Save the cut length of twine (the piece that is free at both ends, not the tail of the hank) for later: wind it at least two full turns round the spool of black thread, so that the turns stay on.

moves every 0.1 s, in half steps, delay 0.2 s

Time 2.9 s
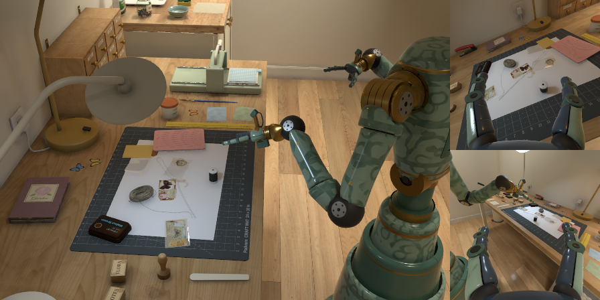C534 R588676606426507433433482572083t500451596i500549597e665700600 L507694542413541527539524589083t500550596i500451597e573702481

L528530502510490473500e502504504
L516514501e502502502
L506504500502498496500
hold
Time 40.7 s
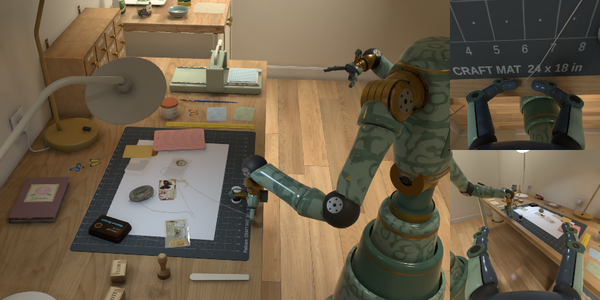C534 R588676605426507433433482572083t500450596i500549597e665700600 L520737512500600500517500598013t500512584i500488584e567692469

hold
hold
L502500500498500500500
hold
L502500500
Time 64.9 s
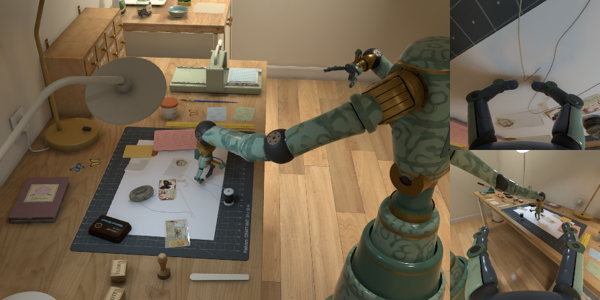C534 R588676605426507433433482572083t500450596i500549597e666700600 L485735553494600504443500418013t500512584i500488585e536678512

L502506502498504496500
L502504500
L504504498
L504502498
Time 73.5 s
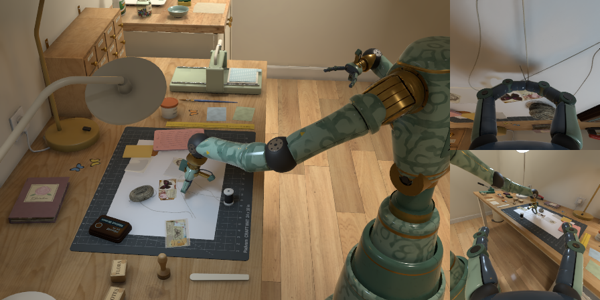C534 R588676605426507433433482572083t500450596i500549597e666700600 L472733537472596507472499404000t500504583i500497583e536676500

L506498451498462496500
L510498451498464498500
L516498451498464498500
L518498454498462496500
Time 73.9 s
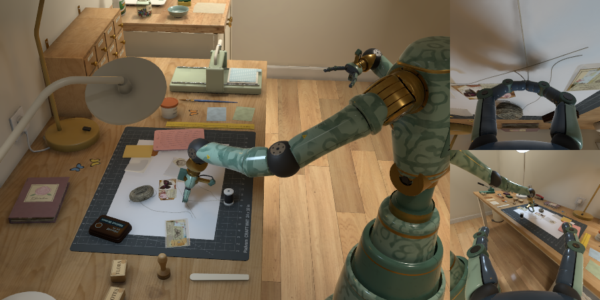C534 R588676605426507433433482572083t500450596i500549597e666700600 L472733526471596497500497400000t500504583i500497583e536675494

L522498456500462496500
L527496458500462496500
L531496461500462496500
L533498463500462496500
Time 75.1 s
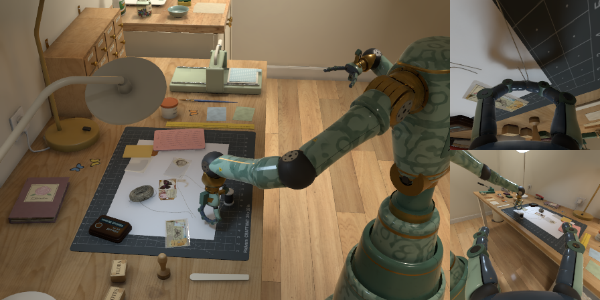C534 R588676605426507433433482572083t500450596i500549597e666700600 L491733502490597480575494434000t500504583i500497583e541668474

L548498496506462498500
L546498498508464497500
L540496501508468497500
L534496503506472500500
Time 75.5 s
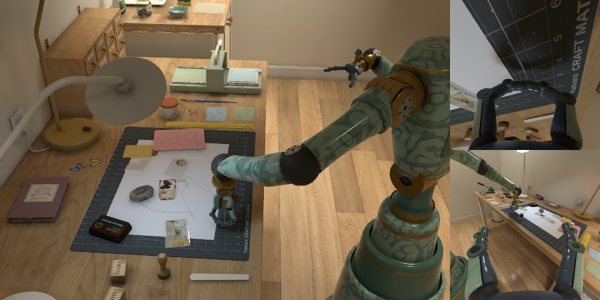C534 R588676605426507433433482572083t500450596i500549597e666700600 L500733500498598481590494457000t500504583i500497583e542661469

L522498502504484500500
hold
hold
hold
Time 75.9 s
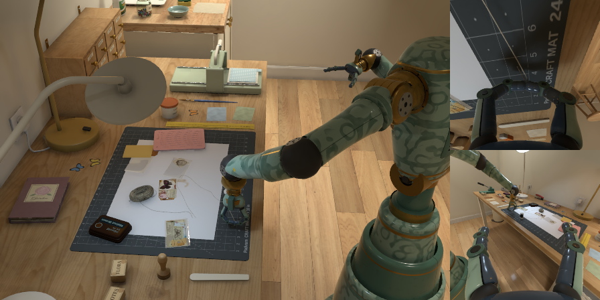C534 R588676605426507433433482572083t500450596i500549597e666700600 L507733501502599485597494475000t500504583i500497583e541656468

L514498503502488502500
L529498508504476502500
L537496511506468501500
L539496515506466501500
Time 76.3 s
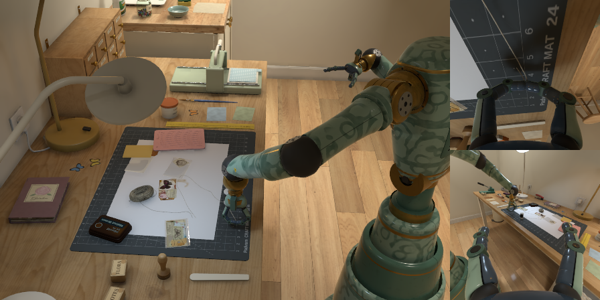C534 R588676605426507433433482572083t500450596i500549597e666700600 L508733501503599486597494478000t500504583i500497583e541655468

L538498519506464501500
L536498521508464503500
L536498523506464503500
L532498525506464505500
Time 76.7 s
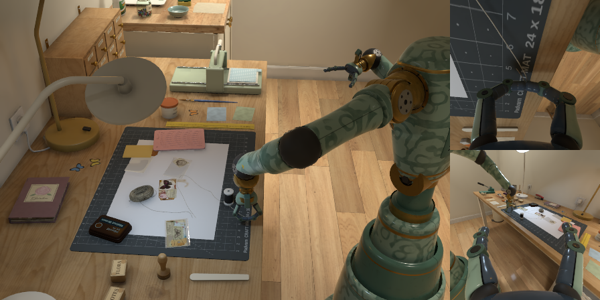C534 R588676605426507433433482572083t500450596i500549597e666700600 L516733505504600491600496503000t500504583i500497583e540649468

L528498528506464505500
L529498530504464506500
L525498534504462506500
L521496534502462504500
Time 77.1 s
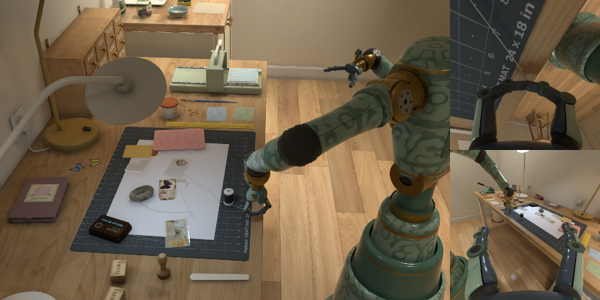C534 R588676605426507433433482572083t500450596i500549597e666700600 L523733511502600498595499532000t500504583i500497583e540648468

L519498535500464502500
L515498537500464500500
L511498539500462500500
L509498539500462500500
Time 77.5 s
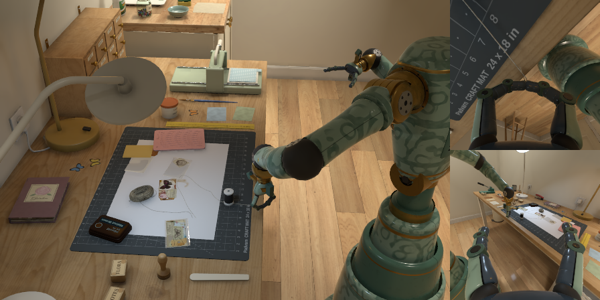C534 R588676605426507433433482572083t500450596i500549597e666700600 L527733519500600499582500557000t500504583i500497583e542656467

L507498538500464500500
L503498538500464502500
L497498536500464500500
L495498537500464498500
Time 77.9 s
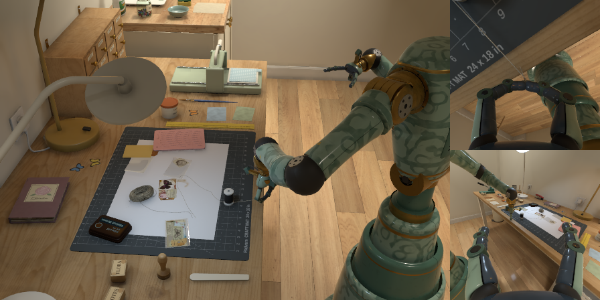C534 R588676605426507433433482572083t500450596i500549597e666700600 L528733528501600499563500578000t500505583i500497583e545668470

L493498535500464498500
L491500533502462498500
L487500533502462498500
L483498532502464498500
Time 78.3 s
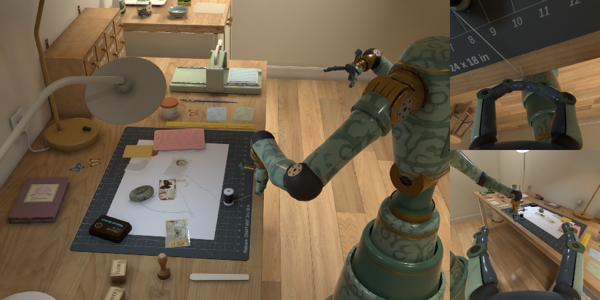C534 R588676605426507433433482572083t500450596i500549597e666700600 L526733535502600500539500592000t500505583i500497583e546678476

L480498530502464498500
L480498528504464498500
L478498524504464498500
L476498520504464498500
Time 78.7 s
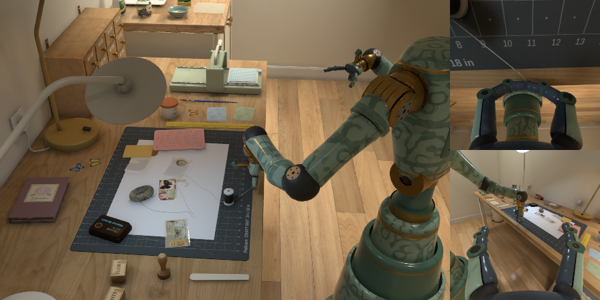C534 R588676605426507433433482572083t500450596i500549597e666700600 L522733542504600502512498599000t500505583i500497583e546684483

L473498518504464498500
L471498518504464498500
L469498515502464500500
L469498513502462500500
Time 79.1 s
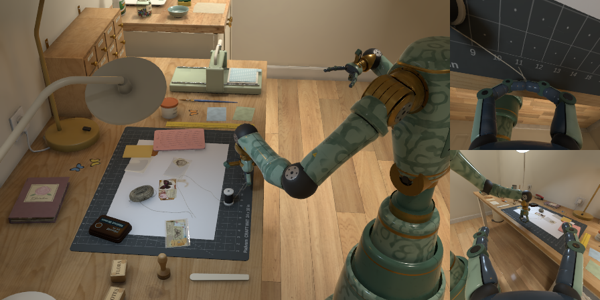C534 R588676605426507433433482572083t500450596i500549597e666700600 L516733547505600506485495599000t500505583i500497583e546687489

L469498509504462500500
L468498507504464502500e513524533
L468496505504464502500e526538546
L468498501504464502500e528536552
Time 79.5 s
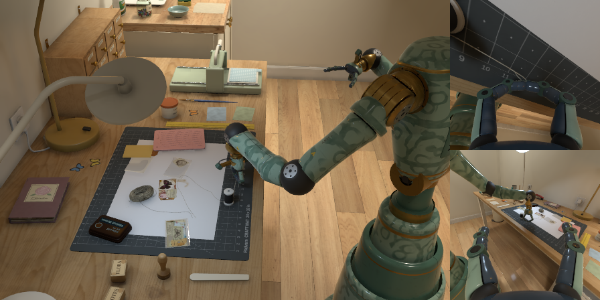C534 R588676605426507433433482572083t500450596i500549597e666700600 L509733550503599510458493591000t500505583i500497583e545688494

L467498495502464502500e522524548
L465500491502466502500e514516545
L456500484502472506500e505506538
L448498474501478510500e499498530
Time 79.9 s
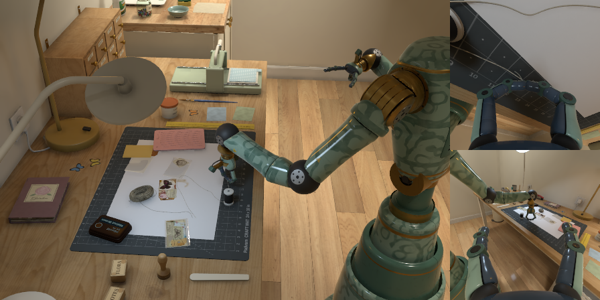C534 R588676605426507433433482572083t500450596i500549597e666700600 L501733550499599512436490576000t500504583i500497583e551695504

L451496466499482512500e498496524
L461498461497484512500e500500518
L471498466497486510500e501500514
L482498471497490506500e501500512
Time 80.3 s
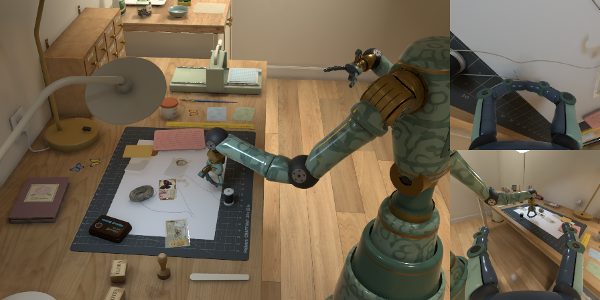C534 R588676605426507433433482572083t500450596i500549597e666700600 L492733545492599512426486565000t500504583i500497583e551696510

L493498483498494504500
hold
hold
hold
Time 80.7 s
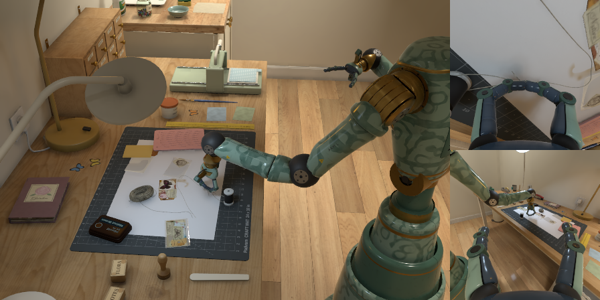C534 R588676605426507433433482572083t500450596i500549597e666700600 L487733539486599510421483559000t500504583i500497583e552696512

L502502500
L502508500e501500512
L502510500e503502516
L502508500e503500514
Le501500508
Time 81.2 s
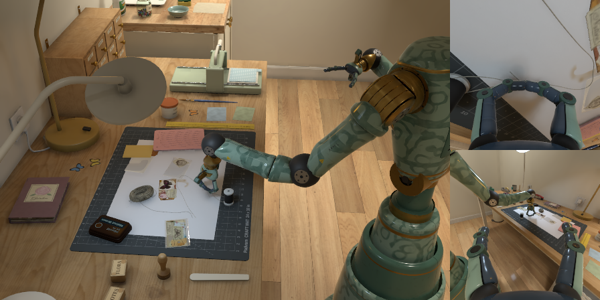C534 R588676605426507433433482572083t500450596i500549597e666700600 L487734539486599510421483559000t500504583i500497583e552696513

hold
hold
hold
Lt500499499i500501499
Lt500505501i500495501
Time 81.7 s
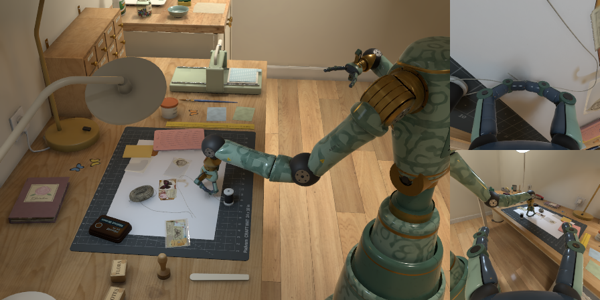C534 R588676605426507433433482572083t500450596i500549597e666700600 L487735539486599510421483559000t500504583i500497583e553697514

Lt500511501i500488501
Lt500513502i500486501
Lt500509501
hold
Li500498500
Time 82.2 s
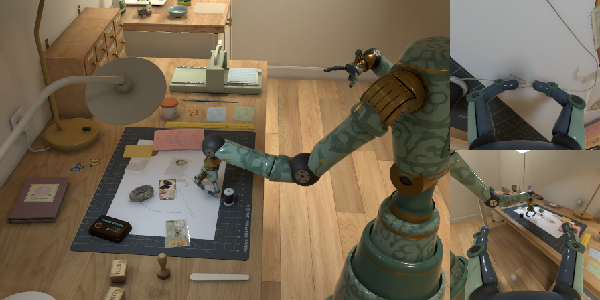C534 R588676605426507433433482572083t500450596i500549597e666700600 L487735539486599510421483559018t500515585i500486585e553697514

Lt500500499
hold
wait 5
L504490500498502502500
L504478500496506504500e503500512
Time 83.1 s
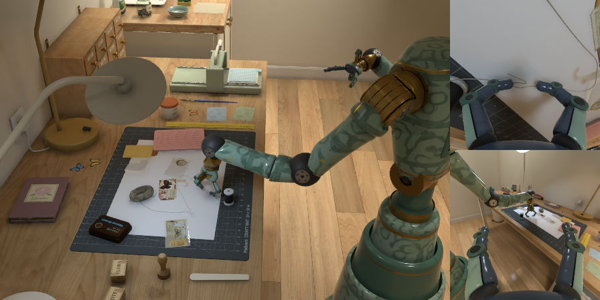C534 R588676605426507433433482572083t500450596i500549597e666700600 L487735539486599510421483559024t500518584i500483585e553697514

L504462498495510506500e505502514
L506444498493514511500
L508438497489518515500
L512444495488524519500
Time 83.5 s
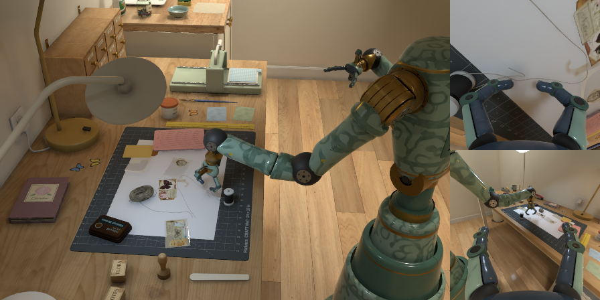C534 R588676605426507433433482572083t500450596i500549597e666700600 L487731539483598508425482563024t500518584i500483585e554697516

L516458495486526519500
L517474493486528519500
L519484490486528521500
L523488490486526521500
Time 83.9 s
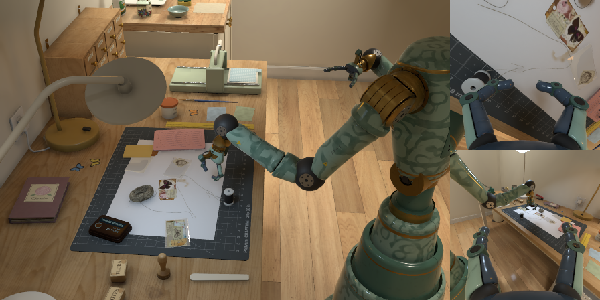C534 R588676605426507433433482572083t500450596i500549597e666700600 L490719538470595502441480578024t500518584i500483585e556699513

L529490488486526521500
L533492485484528521500
L537492485484528521500e530510449
L539494483486526521500e532508445
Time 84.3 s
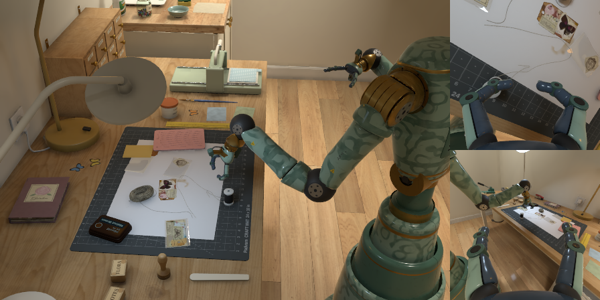C534 R588676605426507433433482572083t500450596i500549597e666700600 L494716536455589499461481590024t500518584i500483585e561703505

L543494480486526519500
L544496478486526519500
L546496478486528521500
L550498476486528521500
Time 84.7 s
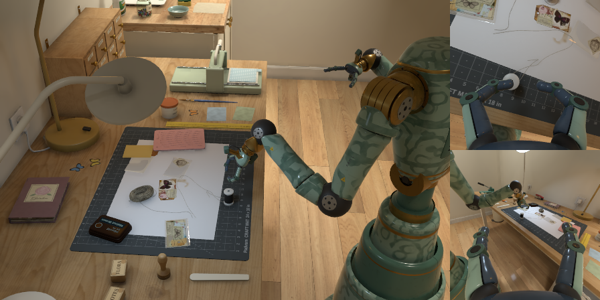C534 R588676605426507433433482572083t500450596i500549597e666700600 L502715533443582499480487597024t500518584i500483585e569705494

L550498476486524519500e547488438
L545498480489520517500e540484447
L531498485493514511500
L515500493496506504500
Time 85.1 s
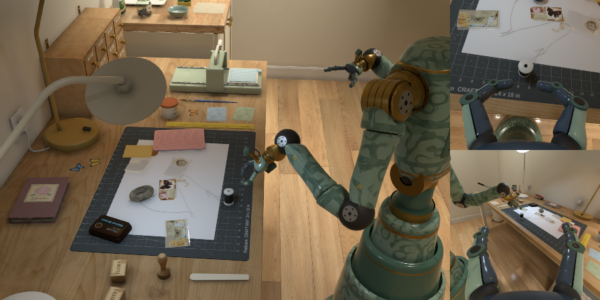C534 R588676605426507433433482572083t500450596i500549597e666700600 L513715527431572504503498600024t500517584i500483585e579704480

hold
hold
hold
hold
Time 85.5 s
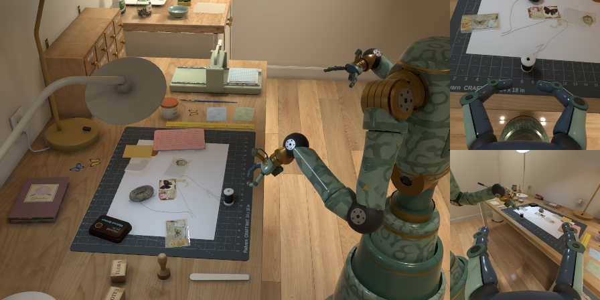C534 R588676606426507433433482572083t500450596i500549597e665700600 L516715526429570505508500600024t500517584i500483585e583702476

hold
L500500498
hold
L500498498
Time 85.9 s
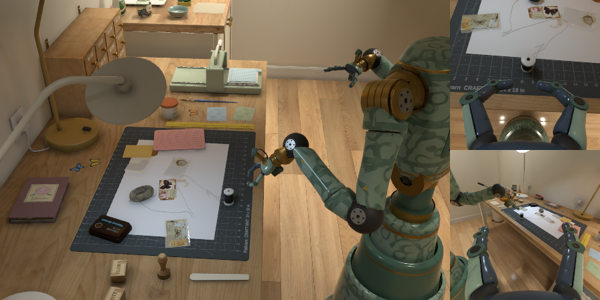C534 R588676605426507433433482572083t500450596i500549597e665700600 L516715526429570505508500600024t500517584i500483585e583702476

hold
hold
hold
hold
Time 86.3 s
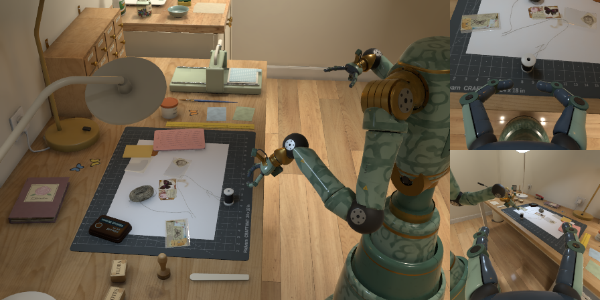C534 R588676605426507433433482572083t500450596i500549597e666700600 L515715526429570505508500600024t500517584i500483585e583702476

done
